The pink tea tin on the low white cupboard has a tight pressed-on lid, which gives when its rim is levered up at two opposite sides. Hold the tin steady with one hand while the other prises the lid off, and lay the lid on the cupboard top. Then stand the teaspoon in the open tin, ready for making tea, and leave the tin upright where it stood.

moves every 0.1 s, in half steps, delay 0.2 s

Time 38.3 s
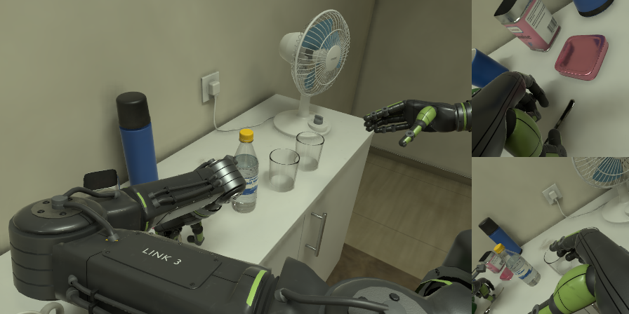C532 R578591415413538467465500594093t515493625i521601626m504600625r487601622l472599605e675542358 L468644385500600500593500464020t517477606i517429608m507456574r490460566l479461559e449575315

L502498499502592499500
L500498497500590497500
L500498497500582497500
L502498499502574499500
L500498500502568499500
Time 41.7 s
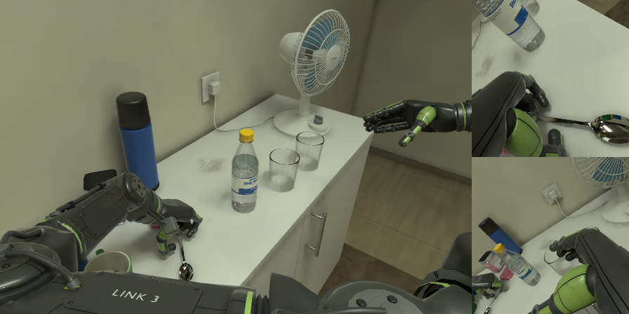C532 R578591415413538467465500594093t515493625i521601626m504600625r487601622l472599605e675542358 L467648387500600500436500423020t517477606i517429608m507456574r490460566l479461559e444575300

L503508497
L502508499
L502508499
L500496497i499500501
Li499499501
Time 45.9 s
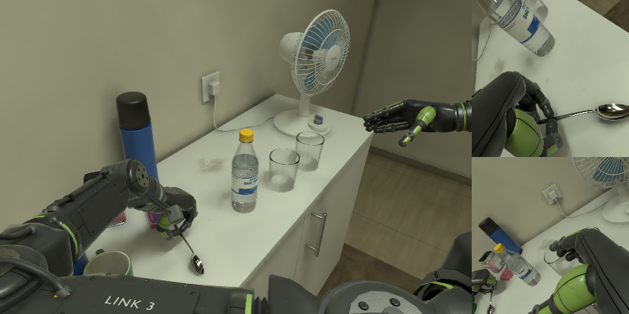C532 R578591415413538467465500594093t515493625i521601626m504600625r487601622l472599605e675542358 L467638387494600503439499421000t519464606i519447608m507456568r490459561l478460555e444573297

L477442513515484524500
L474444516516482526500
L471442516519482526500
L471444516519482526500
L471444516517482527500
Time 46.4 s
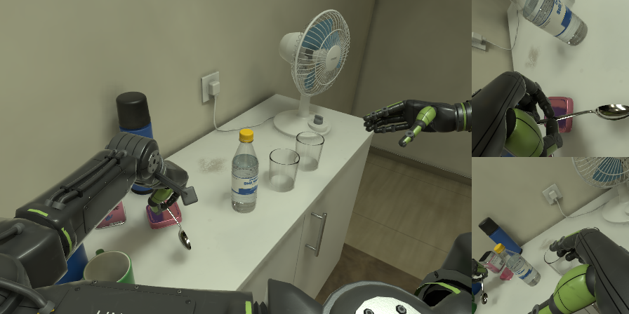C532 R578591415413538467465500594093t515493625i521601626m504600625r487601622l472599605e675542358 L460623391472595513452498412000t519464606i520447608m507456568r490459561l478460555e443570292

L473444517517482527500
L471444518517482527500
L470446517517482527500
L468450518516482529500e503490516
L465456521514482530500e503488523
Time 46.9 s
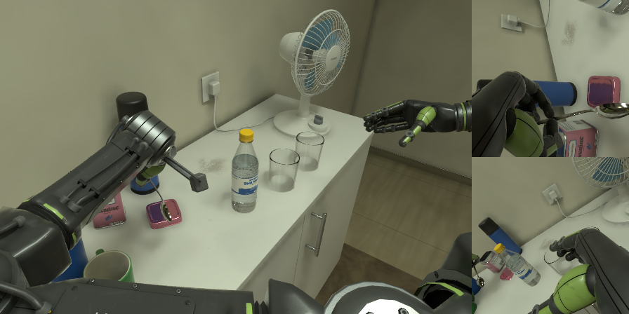C532 R578591415413538467465500594093t515493625i521601626m504600625r487601622l472599605e675542358 L450608396447582521467503406000t519464606i520447608m507456568r490459561l478460555e443569292

L462462523511482530500e505490532
L456472525508482529500e505492532
L452478529510482531500
L450482530508482532500
L450484530505482532500
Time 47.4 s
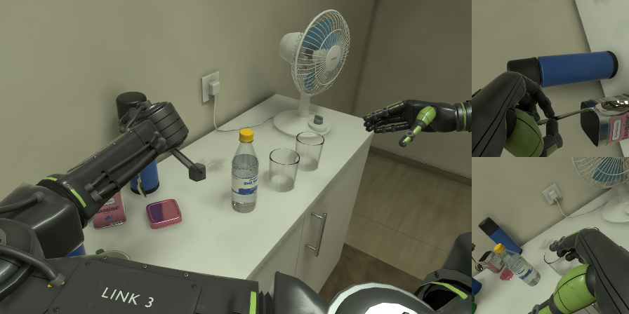C532 R578591415413538467465500594093t515493625i521601626m504600625r487601622l472599605e675542358 L438598403424563518483506402000t519464606i520447608m507456568r490459561l478460555e444566298

L448484532505482532500
L449484529507482531500
L453486525507484528500
L462488520505488522500
L474490516503492516500
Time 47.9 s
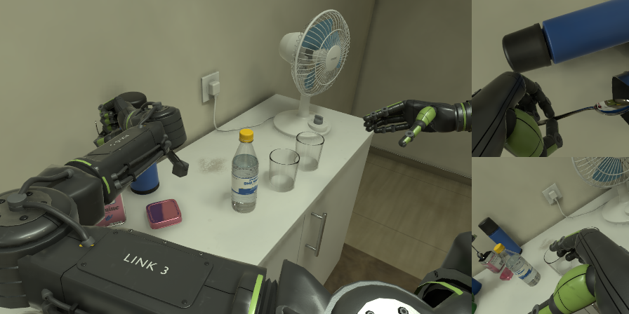C532 R578591415413538467465500594093t515493625i521601626m504600625r487601622l472599605e675542358 L423593411408538506498509400000t519464606i520447608m507456568r490459561l478460555e447567310

L485492510502494512500
L494496502
hold
hold
hold
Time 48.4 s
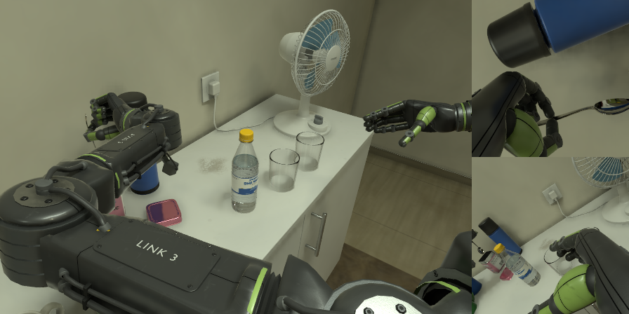C532 R578591415413538467465500594093t515493625i521601626m504600625r487601622l472599605e675542358 L418591414404528501503511401000t519464606i520447608m507456568r490459561l478460555e449567316

L503502497
L506508495
L509520492
L508532491
L508548491
L506558492e502516509
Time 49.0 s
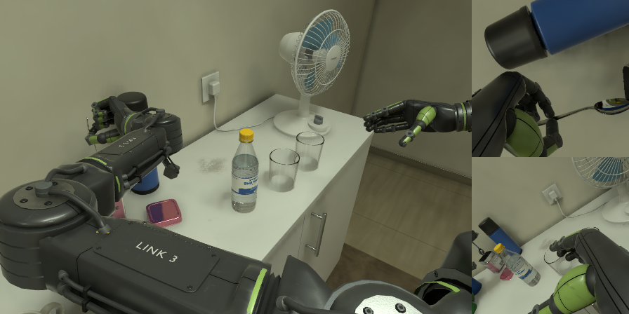C532 R578591415413538467465500594093t515493625i521601626m504600625r487601622l472599605e675542358 L419594413404528501502511401000t519464606i520447608m507456568r490459561l478460555e449568316

L506562495e506516513
L503558497e507520515
L503550497e507518515
L503538497
L503528497
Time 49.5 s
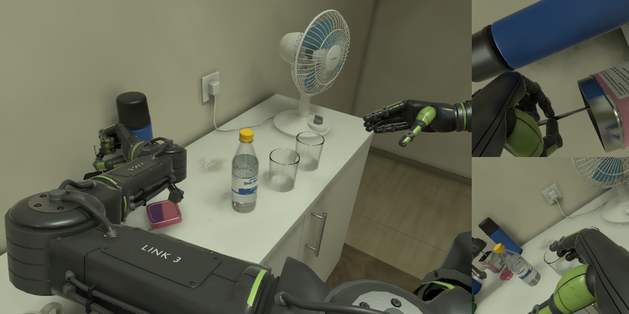C532 R578591415413538467465500594093t515493625i521601626m504600625r487601622l472599605e675542358 L419609412404528501503511401000t519464606i520447608m507456568r490459561l478460555e450573317

L502520499
L502510499
L502504499
hold
L503498497
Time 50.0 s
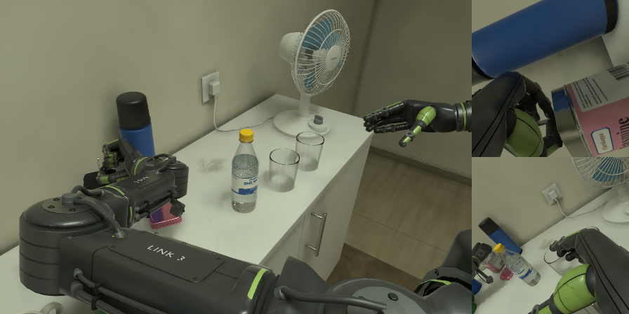C532 R578591415413538467465500594093t515493625i521601626m504600625r487601622l472599605e675542358 L420617412404528501503511401000t519464606i520447608m507456568r490459561l478460555e451576319

hold
hold
Li500504497
L502494499t500499500i500501499
Lt500501500i500499500
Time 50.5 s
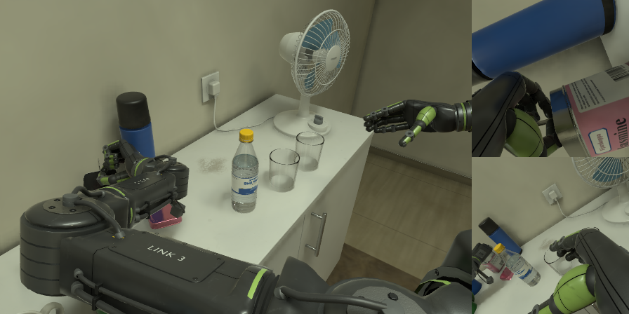C532 R578591415413538467465500594093t515493625i521601626m504600625r487601622l472599605e675542358 L420618412404528501503511401000t519464606i520447608m507456568r490459561l478460555e451576319

L502494499t500504501i500497500
Lt500506501i500495500
L500494497t498516500i498480499m500500503r500500502l500500502
L503492497t497517501i497477499m500500504r500501503
L505486496t497512499i498482499m499500504
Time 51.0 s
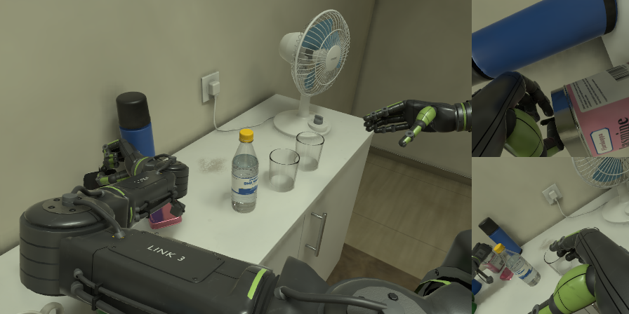C532 R578591415413538467465500594093t515493625i521601626m504600625r487601622l472599605e675542358 L420617412404528501503511401004t519469607i519443608m507456569r490459561l478460555e451576319

L509476495i498492500m499500503r500500502l500500502
L512466493r500500502
L517454486t500501500
L521444475l501501501
L523438458
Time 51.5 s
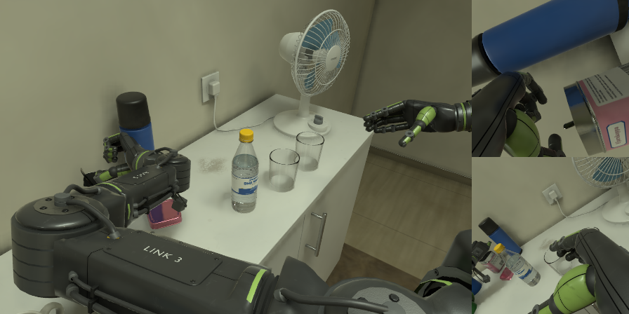C532 R578591415413538467465500594093t515493625i521601626m504600625r487601622l472599605e675542358 L421612411404528501502511401029t515483607i516422608m506456574r490459565l478460558e450574317

L522436441
L522434428
L519434422
L517442426
L515454436
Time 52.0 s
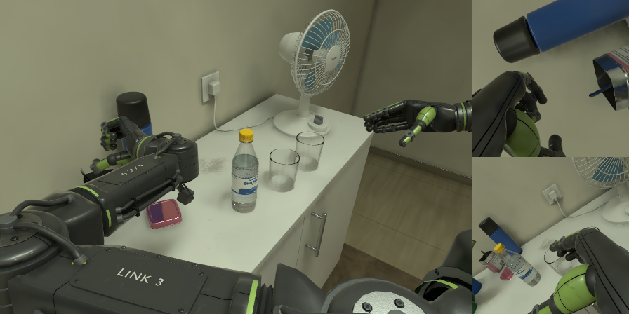C532 R578591415413537467465500594093t515493625i521601626m504600625r487601622l472599605e675542358 L427596397404528501502511401030t516484607i516422608m506456574r490460566l479461559e446570305

L510466456
L507478474
L504486486
hold
hold
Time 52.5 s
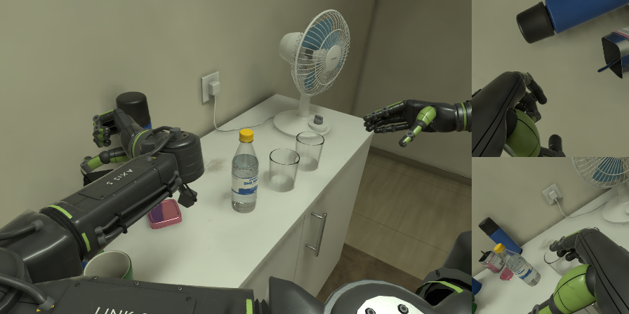C532 R578591415413538467465500594093t515493625i521601626m504600625r487601622l472599605e675542358 L430587385404528501502511401030t516484607i516422608m506456574r490460566l479461559e443569293

hold
hold
hold
hold
hold
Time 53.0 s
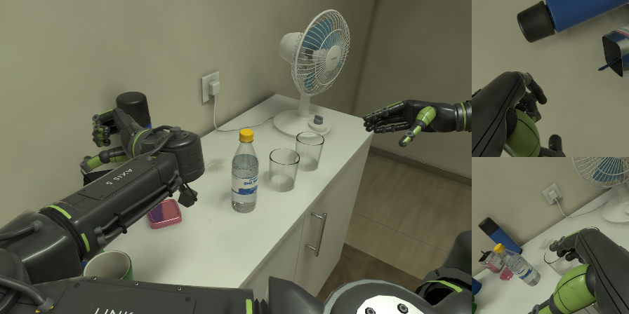C532 R578591415413538467465500594093t515493625i521601626m504600625r487601622l472599605e675542358 L430586385404528501502511401030t516484607i516422608m506456574r490460566l479461559e443569293

hold
hold
hold
hold
hold
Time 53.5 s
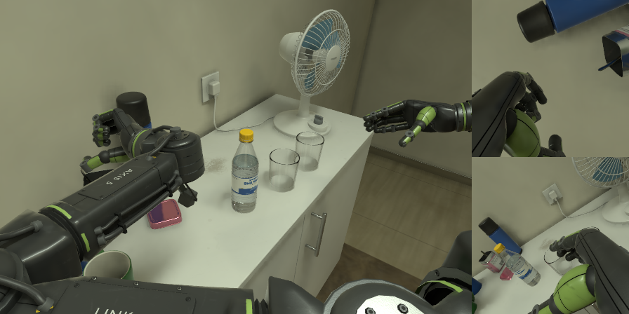C532 R578591415413538467465500594093t515493625i521601626m504600625r487601622l472599605e675542358 L430586385404528501502511401030t516484607i516422608m506456574r490460566l479461559e443569293

done
